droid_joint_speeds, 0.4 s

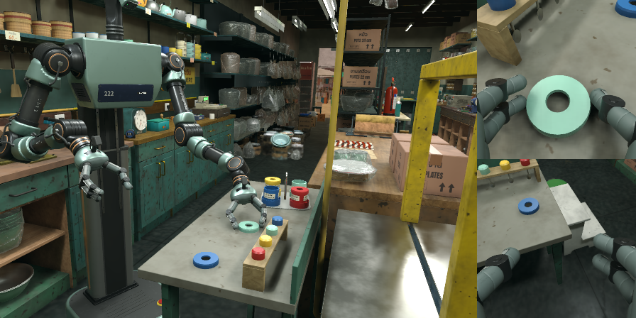R joints -13 23 127 18 -56 97, 520 -272 165, 81 12 -58, 14 -99 0, 74, tips 0 -46 146, 12 45 146, -12 45 147. L joints 24 -4 56 44 -38 21, 695 86 19, 69 -49 -54, -63 -76 -12, 64, tips 0 43 146, 12 -38 147, -12 -38 147. Torso joints 779. Base. Camera 1362 -679 461, -67 71 -23, 72 69 3

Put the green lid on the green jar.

[-0.01, 0.01, 0.01, 0.00, 0.00, 0.01, 0.41, 0.000, 0.000, 0.000, 0.000, 0.000, 0.000, 0.000, 0.000, 0.000, -0.05, 0.00, 0.17, -0.11, -0.09, 0.13, 0.81, 0.000, -0.042, -0.010, 0.000, 0.046, -0.010, 0.000, 0.044, -0.010, 0.000, 0.000, 0.000, 0.000]
